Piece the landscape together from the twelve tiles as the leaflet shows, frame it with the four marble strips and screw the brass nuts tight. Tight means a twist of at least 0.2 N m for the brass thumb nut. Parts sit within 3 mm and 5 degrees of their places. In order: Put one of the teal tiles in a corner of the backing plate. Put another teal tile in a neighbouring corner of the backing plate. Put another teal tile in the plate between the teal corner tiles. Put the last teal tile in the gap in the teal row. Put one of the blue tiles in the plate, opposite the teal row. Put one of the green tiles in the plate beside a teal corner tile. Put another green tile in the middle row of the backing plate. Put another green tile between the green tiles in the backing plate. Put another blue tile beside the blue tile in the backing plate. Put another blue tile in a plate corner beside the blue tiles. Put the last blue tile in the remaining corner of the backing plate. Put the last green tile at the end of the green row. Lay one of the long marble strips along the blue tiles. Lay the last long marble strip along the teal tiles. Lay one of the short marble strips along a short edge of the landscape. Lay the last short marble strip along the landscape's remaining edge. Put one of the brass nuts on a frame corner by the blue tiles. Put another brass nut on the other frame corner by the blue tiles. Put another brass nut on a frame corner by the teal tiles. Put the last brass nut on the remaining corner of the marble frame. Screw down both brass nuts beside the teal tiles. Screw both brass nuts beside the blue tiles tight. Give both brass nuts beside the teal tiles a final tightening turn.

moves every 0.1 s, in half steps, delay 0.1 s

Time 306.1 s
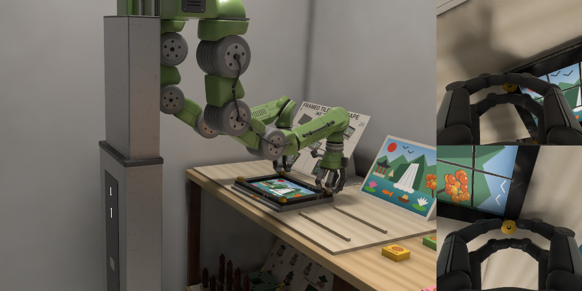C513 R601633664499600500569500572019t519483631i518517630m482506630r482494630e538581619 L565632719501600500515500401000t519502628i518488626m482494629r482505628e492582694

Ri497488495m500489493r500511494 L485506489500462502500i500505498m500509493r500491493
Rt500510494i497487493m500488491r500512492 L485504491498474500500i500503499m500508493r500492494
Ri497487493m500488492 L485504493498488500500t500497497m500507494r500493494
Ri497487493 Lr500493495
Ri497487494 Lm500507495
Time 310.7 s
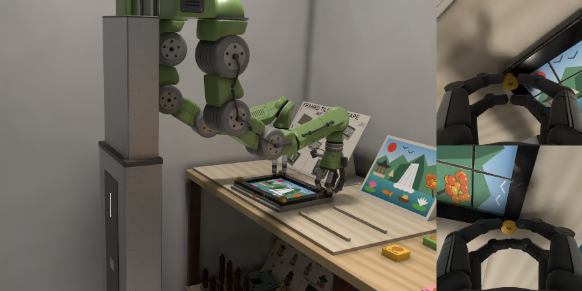C513 R601633664499600500570500572018t519483631i518517630m482506630r482495629e539581619 L563634720500600500488500401019t518519630i518484630m482492626r482509626e491581694

Ri497486492 L489498481502406500500
Ri497486492 L494500479500388500500t500496498i500507497m500499501
Ri497486492 L498502478500384500500t500497499i500507496m500498501r500502501
Ri497486492 L506500480500384500500t501498499i500507497m500497501
Ri497486492 L511500483498384500500i500506497r500503501
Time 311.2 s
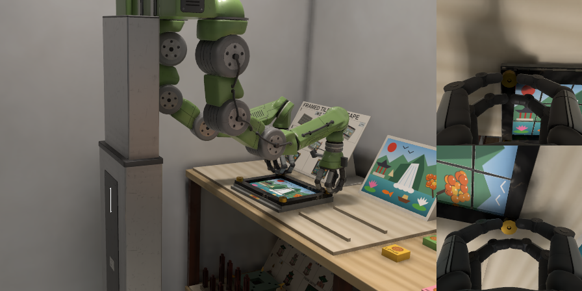C513 R601633664499600500570500572018t519483631i518517630m482506630r482495629e539581619 L563633717500600501562500422020t518518630i518482631m482491628r482510628e490584692

Ri497486492 L515500487498384500500t500498499
Ri497486492 L517502489498384500500r500502501
Ri497486492 L517502493500384500500i500507497r500500501
Ri497486492 L516500499500384500500t500497499i500509496m500501499r500498499
Ri497486492 L516498503500384500500i500511495m500503499r500497498
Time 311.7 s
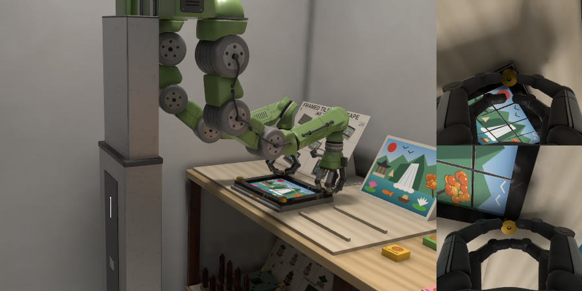C513 R601633664499600500570500572018t519483631i518517630m482506630r482495629e539581619 L566633715500600500599500516021t518518630i518481631m482488629r482513629e494586693

Ri497486492 L515498507500384500500t500496499
Ri497486492 L511498511500386500500m500502499r500498499
Ri497486492 L509500515500386500500i500509496r500499500
Ri497486492 L505500516500384500500i500509497m500499500r500500501
Ri497486492 L499502518500384500500t500496498i500508497r500501501
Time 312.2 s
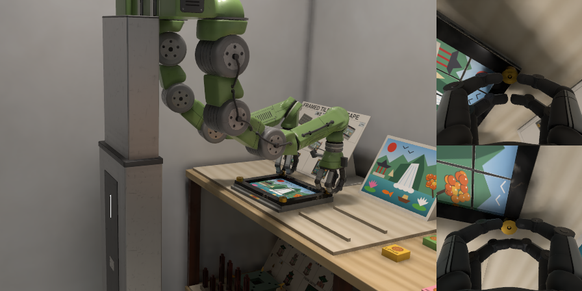C513 R601633664499600500570500572018t519483631i518518630m482506630r482495629e539581619 L570633718500600500534500594020t518518631i518482630m482491627r482510627e498586694

Ri497486492 L495502516500386498500i500507498m500498501
Ri497486492 L491502515500386500500t500497499i500506498r500502501
Ri497486492 L487502513500384500500
Ri497486492 L483504509500386500500
Ri497486492 L480506504500386500500t500496499i500506498
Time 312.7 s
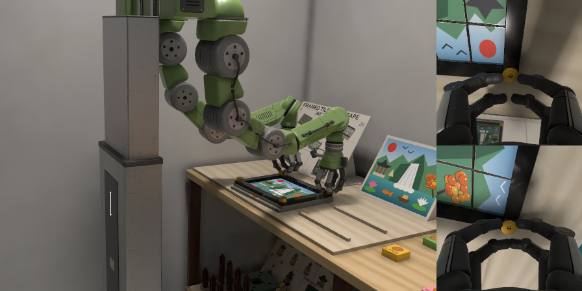C513 R601633664499600500570500572018t519483631i518517630m482506630r482495629e539581619 L570633723500600500434500575020t518519631i518483630m482489628r482511629e499587697

Ri497486492 L480506502500386500500r500500499
Ri497486492 L480506496500384500500
Ri497486492 L480506494500384500500
Ri497486492 L481506490500384500500t501495498
Ri497486492 L483506489500384500500
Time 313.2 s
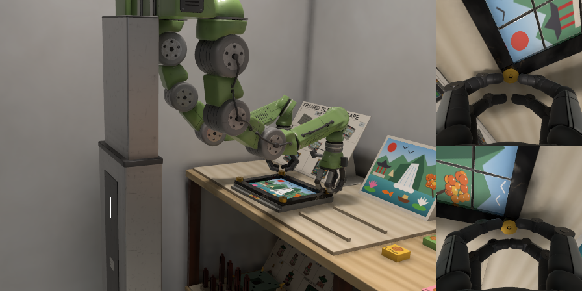C513 R601633664500600500570500572018t519483631i518518630m482506630r482495629e539581619 L565632724500600500402500480020t518519630i518484630m482489628r482512628e495589697

Ri497486492 L485506485500384500500
Ri497486492 L487506485502398500500t500495499
Ri497486492 L491506489502442502500
Ri497486492 L494506496500480502500i500507498m500501500r500499500
Ri497486492 Lt500495498i500508497m500502499r500498500
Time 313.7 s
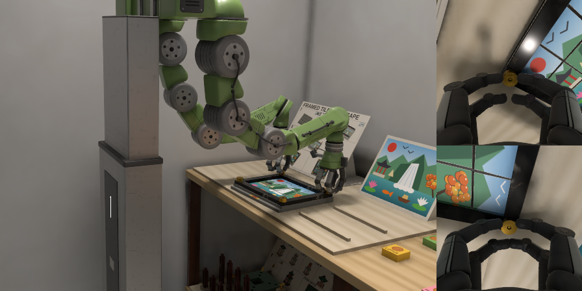C513 R601633664499600500570500572018t519483631i518518630m482506630r482495629e539581619 L563632721501600500454501411020t519519630i518483630m482489628r482512628e493592695

Ri497486492 Lt500494498
Ri497486492 Lt500494497i500510496m500503498r500497499
Ri497486492 Lt500493497
Ri497486492 L494506502500514502500i500511495m500503498r500497498
Ri497486492 L498506506500550502500t500492496i500512495r500497498
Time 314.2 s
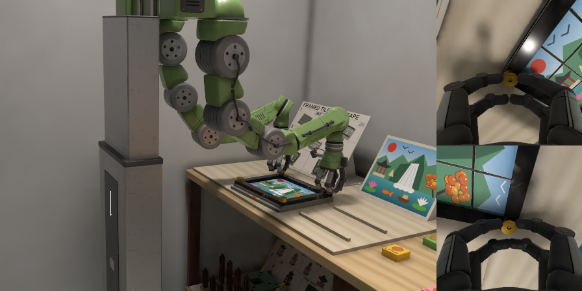C513 R601633664499600500570500572018t519483631i518518630m482506630r482495629e539581619 L563633721501600500454500411020t519519631i518483630m482492626r482508627e493592695

Ri497486492 L501506508502582502500t500491496i500513495m500503499
Ri497486492 L505504510502598500500
Ri497486492 L505504510500602500500t499490495i500514494m500503499r500497499
Ri497486492 L509504509500604500500i501515492m500503498r500496498
Ri497486492 L511504509502602500500t500489494i501516492m500504498r500495498
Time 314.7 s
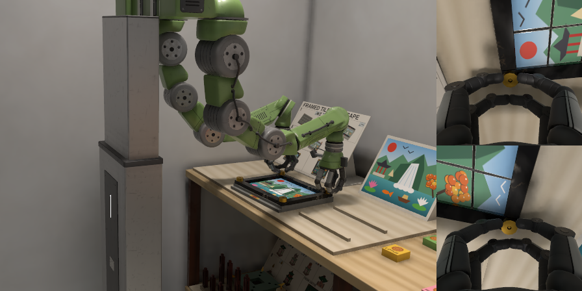C513 R601633664499600500570500572018t519483631i518518630m482506630r482495629e539581619 L565633723500600499405500468019t518519631i518484630m482494626r482507626e495590696

Ri497486492 L512504503502602500500
Ri497486492 L514504501502602500500t500487493i501517491m500505497r500495497
Ri497485492 L514504501502604500500t499487493i501517490m500506497r500494496
Ri497485492 L514502501502604498500
Ri497485492 L512502495500602498500t500485492i500519489m500507496r500493495
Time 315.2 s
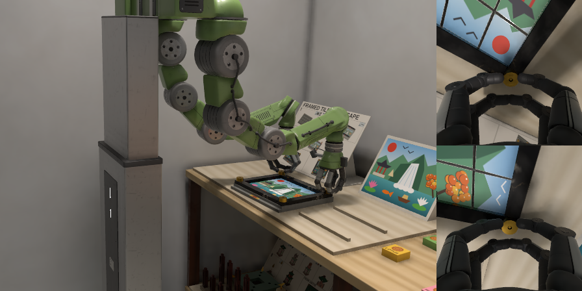C513 R601633664500600500570500572018t519484631i518518631m482506630r482495629e539581619 L568633722500600500417500555020t518520631i518484630m482494626r482506626e498588697

Ri497485492 L509504489500602500500
Ri497485492 L505504484502602500500i500521487m500508495r500491494
Ri497485492 L501506482500604500500i500523485m500509495
Ri497485492 L497506482500604500500t500485492m500510494r500490493
Ri497485492 L493508481500604500500i500524485r500489493
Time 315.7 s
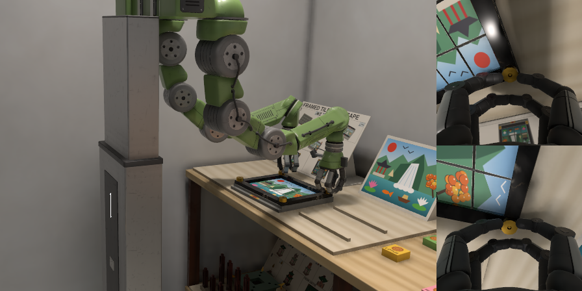C513 R601633664499600500570500572018t519484631i518518630m482506630r482495629e539581619 L571632720500600500492500600020t519518630i518483631m482495625r482506626e499586696

Ri497485492 L489508483500604500500t499484491i500524484m500511493
Ri497486492 L483508487500596500500t499484490i500525484r500488492
Ri497486492 L480508494500572500500t499484490i500525484m500512492
Ri497486492 L482506503500548500500
Ri497486493 L481506509502538500500t500481489i500526483m500516490r500484490
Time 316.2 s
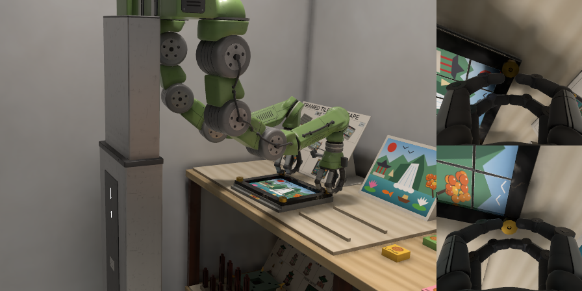C513 R601633664499600501569500572018t519483631i518518630m482506630r482495629e539581619 L571633714500600500564500577014t518516630i518486630m482495625r482506626e498585694

Ri497486493 L481506511502536500500
Ri497486493 L483506513502536500500
Ri497486493 L483506515500536500500t500483489i500526483m500517489r500482489
Ri497485492 L481506517500534500500
Ri497485492 L483506519502534500500
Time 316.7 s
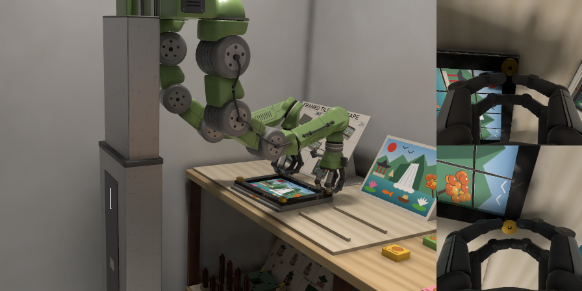C513 R601633664499600501569500572018t519484631i518518631m482506630r482495629e539581619 L570633712500600499584500554007t518510629i518488630m482495627r482506627e496585693

Ri497485492 L484504521502536500500t501487491i500525483m500519487r500481487
Ri497485492 L486504523502536500500t501489493i500525484m500520487r500480486
Ri497485492 L490502525502536498500t501491495
Ri497484492 L488502527502544498500i500524485m500521486r500479486
Ri497484492 L486502527502568500500t500490494m500521485r500478485
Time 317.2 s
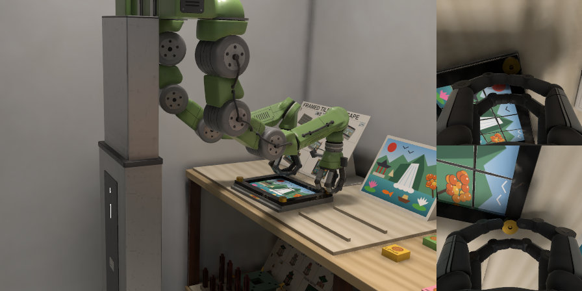C513 R601633664499600501569500572018t519485631i518519631m482506630r482495629e539581619 L567633711500600500597500526000t518503627i518492629m482495628r482506629e494585692

Ri497484492 L484502529502590500500i500524484r500478484e490500505
Ri497484491 L483502533500600498500t500489493i500524484e489502507
Ri497484491 L487502537500602498500m500522484r500478483
Rt500507496i497484491 L491504537502604500500t500488492
Rt500506496i497483491 L493506536502594500500
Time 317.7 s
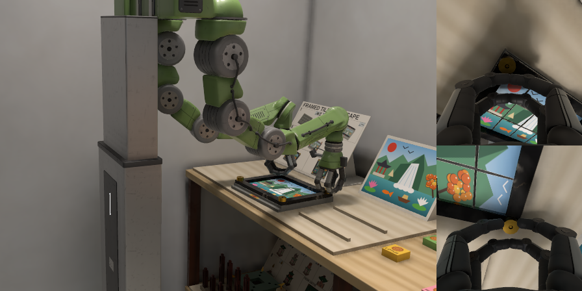C513 R600633664500600501569500572018t519485631i518520631m482506630r482495629e539580620 L563633712500600500585500447000t518505628i518495628m482495629r482506629e491585691

Ri497483491 L500504532500556500500
Ri497483491
Ri497483491
R502502504i497483491 L502502504500500500500t500487491
Ri497483491 Li500519484m500521483r500479483
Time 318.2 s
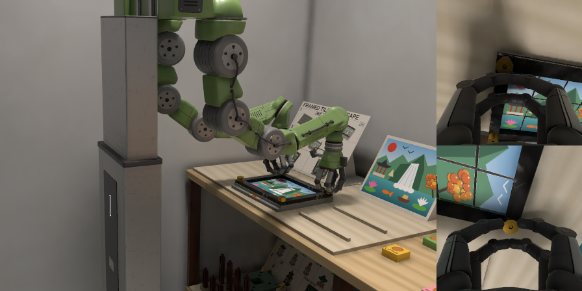C513 R600633664500600501570500572018t519485631i518520631m482506630r482495629e539580620 L561633713501600500563500422000t518506628i518497629m482496629r482506629e489584692

Ri497484491 Lt500488491i500519484m500520483
Rt500509496i497485491 Lt501489491i500518484r500480483
Ri497485491 Lm500519483
Ri497485491 L504502506500506502500t500491493i500515487m500517486r500483486
Ri497485491 L504504520500538502500t499495496i500509492m500511491r500488491
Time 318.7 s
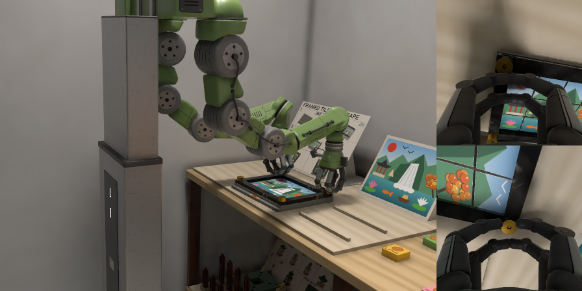C513 R601633664499600500569500572018t519483631i518518631m482506630r482495629e539580620 L561633713501600500563500423000t519506627i518496628m482495629r482506629e489585691

Ri497485491 L507508537498574502500t500500499i500504496m500505495r500494495
Rt500507497i497486492m500489494r500510494 L509506541500582500500t500504502i500497501m500499499r500501499
Rt500507496i497484490m500488492r500511493 L511506537500574500500t500504504i500494503m500497501r500503501
Ri498483490 L510506529500566500500t500503504i500492504
Ri498483490 L512506525500560500500t500503504i500491504
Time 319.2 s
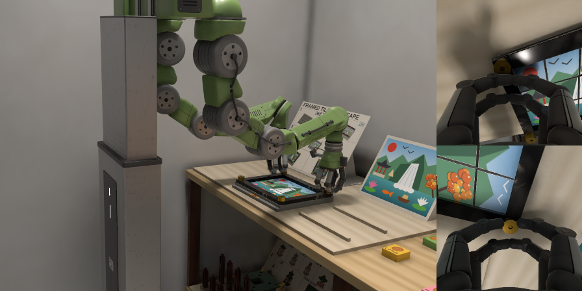C513 R601633664500600500570500572018t519485631i518519631m482506630r482495629e539580620 L560633717500600499510499401000t518510625i518499626m482493628r482508629e489583693

Ri498483490 L512506521500540502500t500503504m500501500r500499500
Ri498483490 L513506515500518502500i500490504m500502500r500498500
Ri498483490 Lt500503504i500489504
Ri498483489 Lm500502500r500498500
Ri498483489
Ri498483489 L504502502500500500500
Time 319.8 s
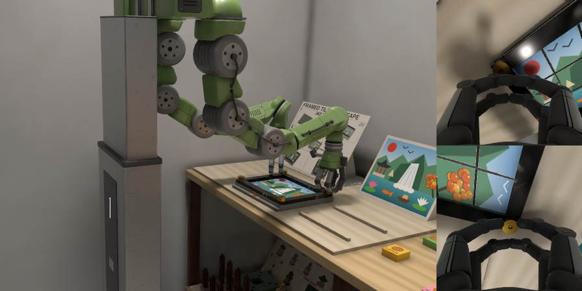C513 R601633664500600500570500572018t519485631i518519631m482506630r482495629e539580620 L560633719500600499486500401000t518511624i518500625m482493629r482507630e489582693

Ri498483490 Lr500498499
Ri498483490 Lm500502499
Ri498484491 Lt500498501i500492505
Ri498484491 Lt500497501i500493506r500498499
Ri498484491 Lt500496500i500497504
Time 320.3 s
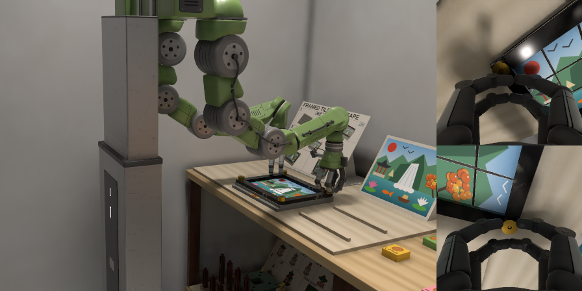C513 R601633664499600500570500572018t519484631i518518630m482506630r482495629e539580620 L561633719501600500486500401002t518513629i518496625m482494629r482507630e488582693

Ri498485491 Lt500497500i500498504
L498498500500500500500t500497500i500498504
Rm500489493r500510493 Lm500503499r500497499
Li500499503
Rm500490493r500509493
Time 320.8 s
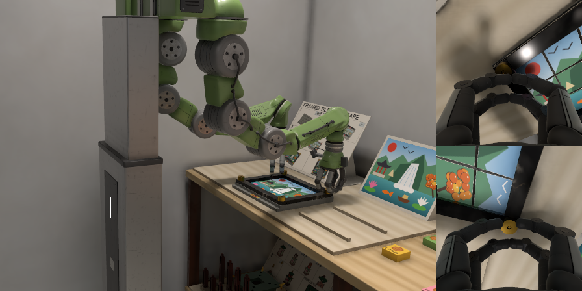C513 R601633664499600500570500572018t519484631i518518630m482506629r482495629e539580620 L561633720501600500487500401000t518509630i518496627m482494630r482507630e489582693

hold
Rm500491493 L498500500500500500500t500498499m500502499
Rr500508494
Rm500492494
Rm500492494r500507494 Li500500502r500498499
Rr500508495 Lt500499499i500499502
Rm500491494r500509495 Lt500504500i500492503m500495501r500505500
Lt500512502i500483504m500485502r500514501
Rm500490495r500510495 Lt500516502i500478504m500481501r500518501
Ri500484491 Li500479503
Rm500489494r500511495 L498502500t500506500i500483503
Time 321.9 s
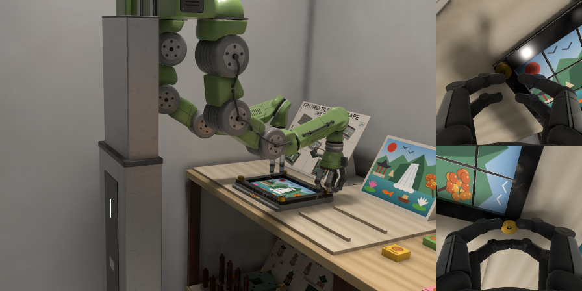C513 R601633664499600500570500572018t519484631i518518630m482506628r482494628e539580620 L561632719502600500487500401023t518523632i518484629m482479631r482521631e488582693

Li500486503
Lt500500499m500499500
Lt500499499i500491503m500501500
Ri498484491m500488493r500511494 Lm500501500
Ri499484491 Li500495503
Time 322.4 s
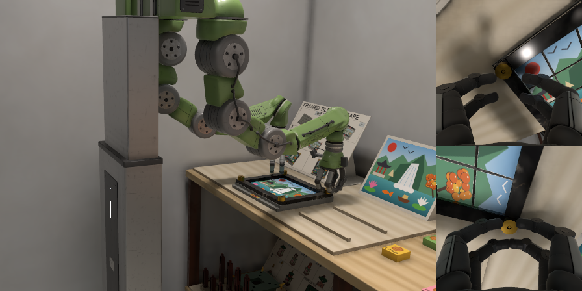C513 R601633664499600500570500572018t519484631i518518630m482506629r482495629e539580620 L561632719501600500487500401039t518525631i518470631m482475631r482526631e488582693

Ri499484491 Li500504500
Ri499484491 Li500507499
Ri499484491
Rt499508497i499484491
Ri499484491
Ri499484491
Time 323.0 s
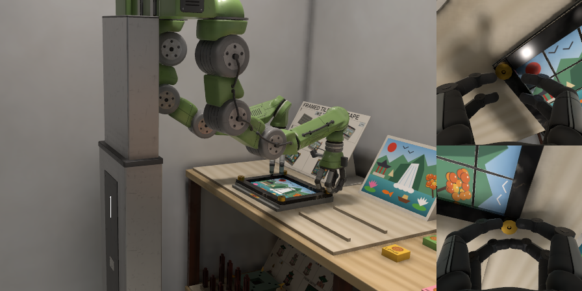C513 R601633664499600500570500572018t519483631i518518630m482506629r482495629e539580620 L561633720501600500487500401036t518525631i518474631m482475631r482526631e488582693

Ri499485490 Li500502500
Ri499485490 Li500501500
Ri499485490 L500500500500500502500
Ri499485491 L500500500500502504500
Ri499485491
Ri499485491 L498498498500500500500
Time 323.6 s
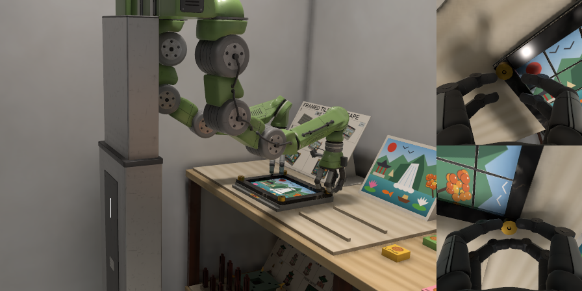C513 R601633665499600500570500572018t518483631i518518630m482506629r482495629e539580620 L561633720500600500486499401035t518525631i518474631m482475631r482526631e489581693

Ri498485491 L498498498i500501500
Ri498485491 Lt500499500m500501500r500498500
Ri498485491 L510504507t500499499i500503499m500502499r500498499
Ri498485491 L521514516500498500500t500496498i500508497m500507497r500492497
Ri498485490 L519514510502466500500t500491496i500514494m500514494r500486494
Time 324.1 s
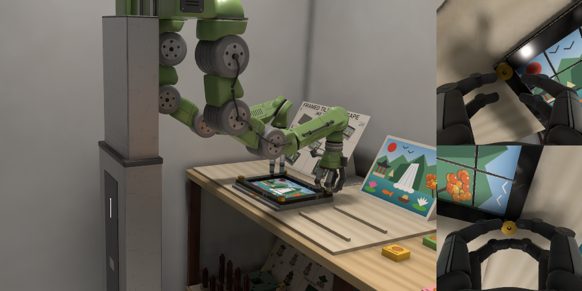C513 R601633665499600500570500572018t518483631i518518630m482506629r482495629e539580620 L561633720500600499486499401034t518524631i518475631m482476631r482524631e490581694

Ri498485491 L510506495502420500500t500490496i500515493m500516493r500484493
Ri498485491 L503500484502394498500t500501502i500496503m500496503r500504503
Ri498485491 L505498484502386498500i500493504
Ri498485491 L507500485500386500500i500492504r500510505
Ri498485491 L511500487500386500500t500502502i500497501
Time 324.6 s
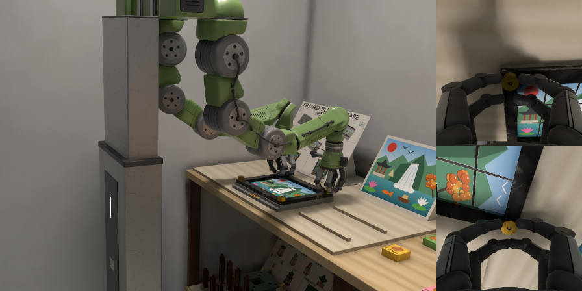C513 R601633665499600500570500572018t518483631i518518630m482506629r482495629e539580620 L565635720500600500553500415025t518521630i518480630m482483629r482518629e493583694

Ri498485491 L513502489500386500500t500502502
Ri498485491 L515502493500386500500r500501500
Ri498485491 L516502497500386500500t500502501i500501499m500499500
Ri498485491 L516502495500388500500t500500499i500503499
Ri498485491 L513502489498418500500t500499499r500502501
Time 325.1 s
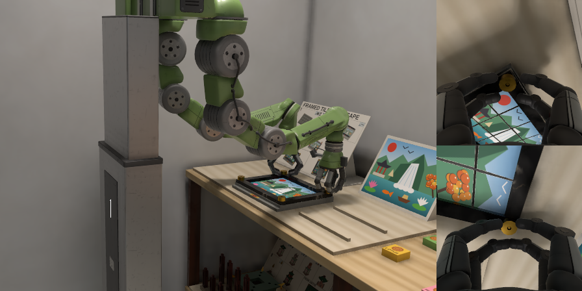C513 R601633665499600500570500572018t518483631i518517630m482506629r482495629e539580620 L569635719500600501600500504033t518523632i518475632m482478630r482521630e496584694

Rt501510495i498486492m500486492r500513493 L507500483498464500500i500505498
Ri498489494m500487493 Li500505499
Rt500507497i498492497m500489495r500510496 Li500505499
Rt500506497i498492496m500488493r500512494 L506498478498498500500
Rt499508495i500491497m500487492r500513493 Li500504500
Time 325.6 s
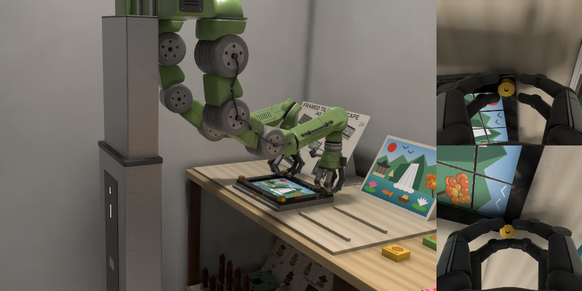C513 R600633665499600500569500572010t519486631i518512628m482505630r482495630e539581620 L570635720500600501592500539029t518522631i518477630m482478630r482522631e498584695

Ri500493497m500486491r500513492
Rt500508495i500492497m500484491r500515491 Lt500499500i500503500m500501500r500498500
Rt500508495 Lt500495500i500506500m500505500r500495500
Rr500516491 Li500505500r500495500
Rt500506498i500494497m500485490r500514491 Lt500496500i500505500m500505500r500495500
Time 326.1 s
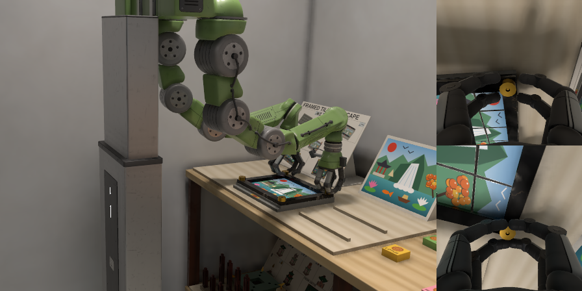C513 R600634665499600500569500572000t519492628i518506627m482505631r482495631e539581619 L570635720500600500592500540026t518521631i518479631m482479630r482521631e498584695

Lt500497500i500506499m500505500r500499499
Li500506499m500502500r500500499
Lt500497500i500506499m500499500
Lt500502500i500506499m500499500
Li500507499
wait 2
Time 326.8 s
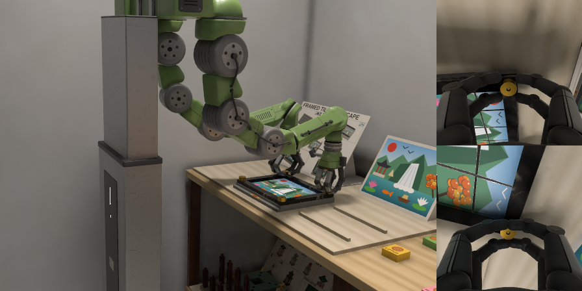C513 R600633665500600500569500572000t519493628i518505627m482505631r482495631e539581619 L569635720500600500592500540021t518518631i518480632m482482631r482519631e498584695

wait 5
Lt500495497i500509495m500507497r500493497
Lt500489494i500519489m500517491r500484491
Lm500515492
Lt500495498i500517492m500509496r500490496
Lt500496499i500516492m500504499r500495500
Lt500495499i500516492m500506499r500494499
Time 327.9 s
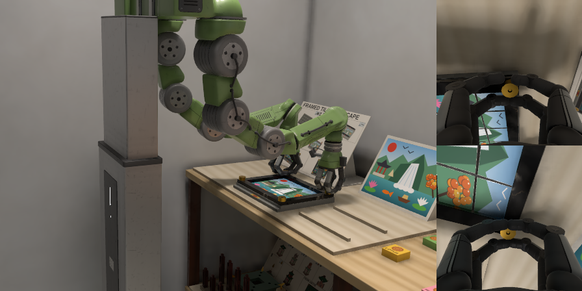C513 R600633665500600500569500572000t519493628i518505627m482505631r482495631e539581619 L569635719499600500591500541008t518509627i518486629m482494625r482507624e498584695

Lt500494498i500517491m500508497r500493498
L508492475500522498500t500493497i500517491m500510495r500491496
L505486458498548498500t500493497i500517491m500511494r500489495
L501486456498562500500t500491496i500518489m500513493r500488494
L497488462498566500500t500490494i500518487m500514492r500486493
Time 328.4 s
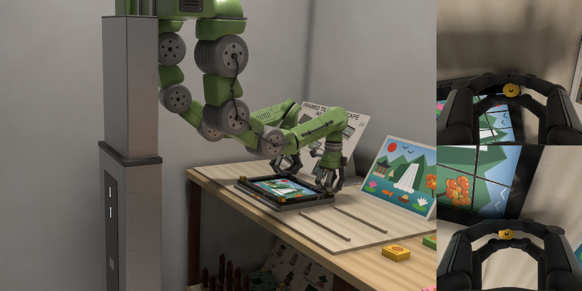C513 R601633665500600500569500572000t519493628i518505627m482505631r482495631e539581619 L569635718500600500596500526000t519507628i518491630m482495627r482506627e497585694

Rr500515491 L492490467498568500500t500489493i500517489m500516491r500485492
L492492469500570500500t499489492i500518488m500517489r500483490
R498498494 L498496494500498500500t499488492i500519487m500518488r500482489
L500496494500470500500t499487490i500520485m500520486r500481487
L501496492i500521484r500480486
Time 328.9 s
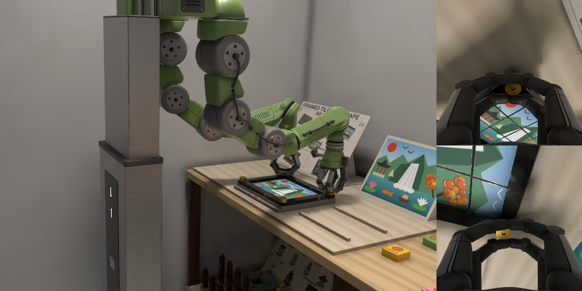C513 R602633664500600500569500572000t519493628i518505627m482505631r482494630e539580619 L568634718500600499599500487000t519504630i518495630m482495629r482505628e496584694

Lt500486489i500522483m500522484r500479485
Rt500504498
Li500523482m500523483r500479484
Rm500487491 L495496486502518500500
Rt500501500i500498499m500490494r500511495 L490494479502542500500
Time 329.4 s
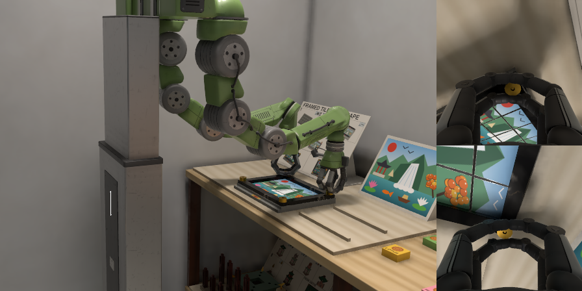C513 R602633664500600500570500572000t519494628i518506627m482505631r482494630e539580619 L568634718500600499600500494000t519504630i518495630m482495629r482505629e496584694

Rm500491494r500510495 L488494479500556500500t499485488r500478484
Rt500502499i500497498m500489493r500512493 L488494479500558500500
Rt500503498i500495497m500488492r500513492 L488496479500542500500
Rt500504498i500494497m500486491r500514492
Ri500493497r500515491 L492504477498508502500
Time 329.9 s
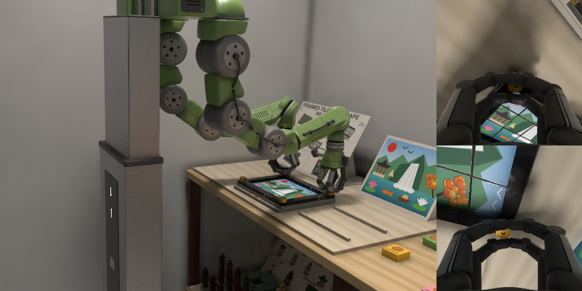C513 R602633664500600500569500572000t519493628i518506627m482505631r482494631e539580619 L567633718501600501590500457000t519504630i518495630m482495630r482505629e494583693

Rt500505497m500486490
Li500523482m500522483
Lt499487490i500521485m500520486r500481487
Lt499491493i500516489m500516490r500485491
L494504475498492502500t499495495i500510493m500510494r500491494
L496504476498476502500t499500499i500504498m500503498r500498499
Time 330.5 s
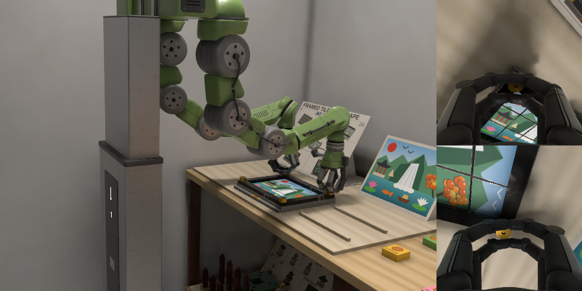C513 R602633664500600500569500572000t519494628i518505627m482505631r482495630e539580619 L567633718501600501589500455000t519504630i518495630m482495630r482505629e494583693

L498504476498466500500t499501499i500501499m500501499r500500499
L500502476498464500500t499501499m500501499r500500499
L500502476498476502500t499499498i500505497m500504497r500496497
L498502478500492502500t499496496i500510493m500509493r500491494
Lt499494495i500512491m500511491r500488492
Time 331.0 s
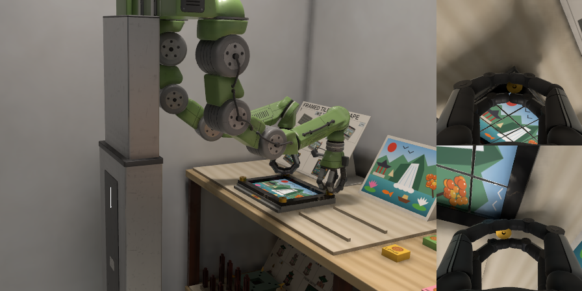C513 R602633664500600500569500572000t519494628i518505627m482505631r482495630e539580619 L568633718501600501598499481000t519506629i518493630m482494630r482507629e495584693

Li500511492m500511492r500489493
Lt500495496i500510493m500510494r500491494
R496490496 L496498480m500509493
R496478496 L497494482t500496496i500509494
R498470496i500493496 L497486484t499499497i500505496m500505496r500495496
R500468496500500498500 L497474484t499502500i500499500m500500499r500501500
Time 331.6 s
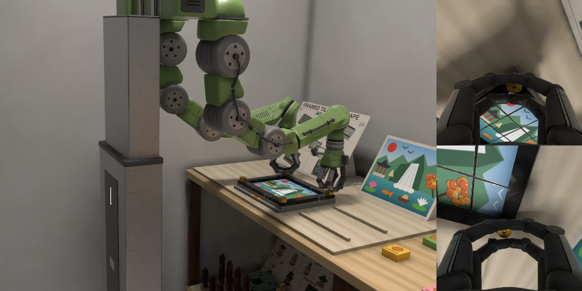C513 R601631664499600500569500572000t519494628i518505628m482505631r482495630e539580619 L568633718500600501598500482000t519506629i518495628m482495628r482506628e495584693

R498478496 L499466484t499498497i500504497m500504497r500497498
R498488494 L501464484t499494494i500507494m500508494r500493495
L498480494t500497498i500504497m500505497r500495497
Rt500504497i500494496m500487491r500514491 L500494500500500500500t500502501i500498501m500498501r500502501
Rt500499500i500501500m500493496r500507496 Lt500506503i500493504m500494503r500506503
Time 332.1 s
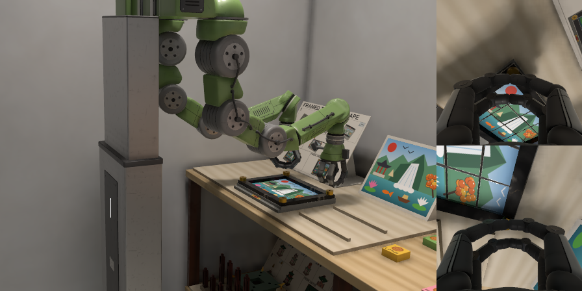C513 R601626663500600500570499572000t519494628i518505627m482505631r482495630e539578619 L567627715500600501598500481000t518507628i518495627m482494628r482507627e495582693

Rt500497502i500504502m500497498r500503499 Lt500504502i500495503m500496503r500504503
Rt500497501m500498498r500502498 Lt500501501i500497502m500498502
R496498498t500499500i500502501m500497497 L496496498i500500501r500500501
R494494498500496500500i500500499r500504497 L494492498500496500500t500507500i500492500m500492500r500507500
R490482495500480500500t500496501i500504501m500504499r500496499 L490480495500480500500t500513501i500487500m500487500r500512500
